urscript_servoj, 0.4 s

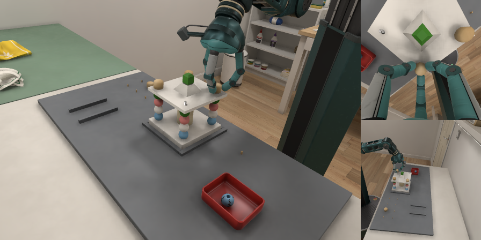R joints -43 0 110 10 -71 165, 330 260 156, 0 0 -100, -52 -85 0, 24, tips 0 -21 152, 17 10 152, -17 10 152. Torso joints 836. Base. Camera 425 835 429, -1 -83 -56, -100 -2 5
servoj([-0.7539, -0.0008, 1.9236, 0.1812, -1.2466, 2.8795])
rq_move(214)
set_thumb([0.000, -0.021, 0.152])
set_index([0.017, 0.010, 0.152])
set_middle([-0.017, 0.010, 0.152])
set_torso([0.836])
set_base([0.000, 0.000, 0.0000])

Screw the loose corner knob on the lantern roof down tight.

servoj([-0.6299, 0.0950, 1.8085, 0.6171, -1.5617, 2.1224])
rq_move(193)
set_thumb([0.000, -0.026, 0.152])
set_index([0.024, 0.013, 0.152])
set_middle([-0.023, 0.013, 0.152])
set_base([0.000, 0.000, 0.0003])
